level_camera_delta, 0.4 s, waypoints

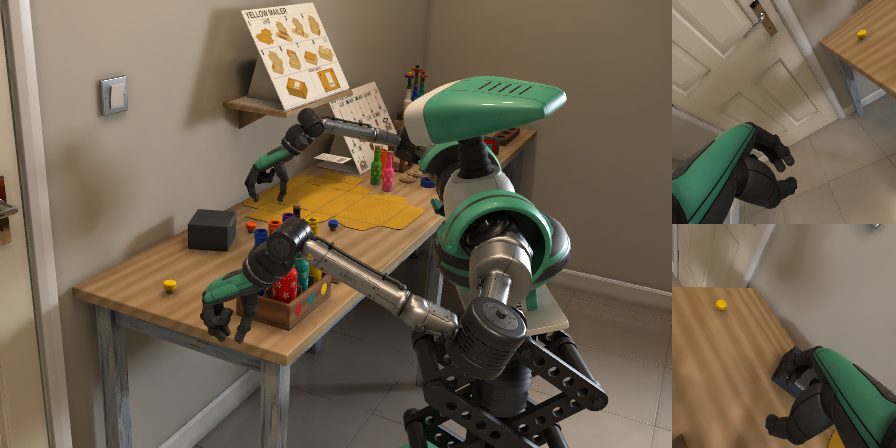R -144 643 1819, 1 100 -1, -100 1 -1, 46, tips 15 16 125, 24 77 126, 6 77 125, -10 40 66, -21 39 59. L -143 630 1090, 0 100 0, 94 0 -34, 13, tips 15 -33 124, 24 -61 125, 6 -61 125, -10 -40 66, -21 -40 59. Base. Camera 822, 2 36 93, 100 -5 0

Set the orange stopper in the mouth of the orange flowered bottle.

R455566635501524500499t500500500i500499500m500500500r500500500l500500500 L500500500t500501500m500500500r500500500l500500500 B500500500
